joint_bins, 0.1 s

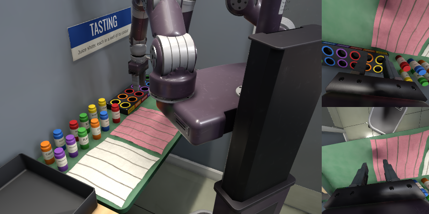R joints -34 50 2 118 0 9 -2, 349 3 136, 0 0 -100, -59 81 0, 44. L joints -11 41 37 69 0 32 46, 496 107 136, 1 0 -100, -58 81 0, 44. Torso joints 850. Base. Camera -496 519 706, 74 -39 -54, -46 -89 2

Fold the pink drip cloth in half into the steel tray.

121 132 130 126 128 124 135 120 131 126 134 134 128 119 125 121 128 128 128 128
